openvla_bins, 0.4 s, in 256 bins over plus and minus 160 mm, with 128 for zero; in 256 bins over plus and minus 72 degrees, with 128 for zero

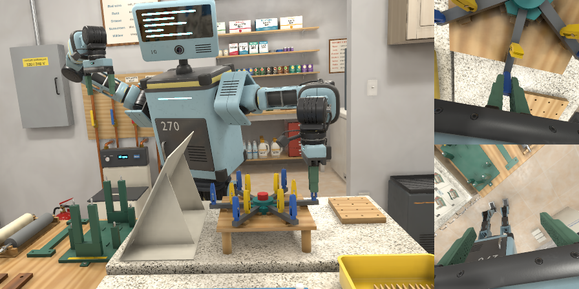R -447 -204 1360, 6 98 18, -87 -4 50, 110. L 262 115 958, 6 98 18, 9 -18 98, 11. Base. Camera 1336, -6 -98 -18

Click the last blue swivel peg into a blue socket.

128 128 128 128 128 128 255 128 130 128 128 128 128 59 128 128 128
